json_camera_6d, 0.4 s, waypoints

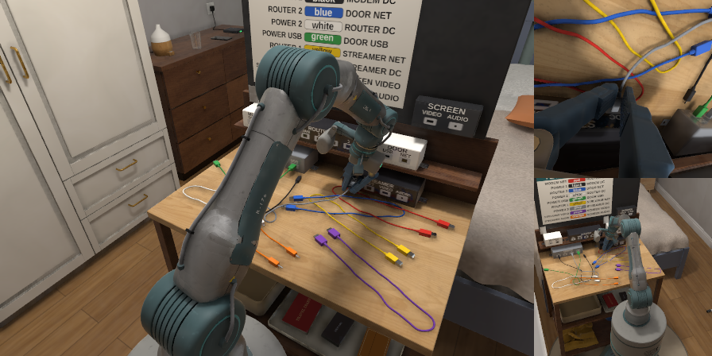R 240 24 1043, -12 69 71, -81 -48 33, 10. Base. Camera 645, -5 -83 -56
{"arm": {"position": [0.240, 0.024, 1.043], "rotation": [-0.569, 0.537, -0.623, -0.813, -0.479, 0.330], "gripper": 0.010}, "base": [0.000, 0.000, 0.000]}

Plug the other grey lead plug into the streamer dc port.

{"arm": {"position": [0.239, 0.025, 1.043], "rotation": [-0.568, 0.535, -0.625, -0.814, -0.479, 0.329], "gripper": 0.025}, "base": [0.000, 0.000, 0.000]}
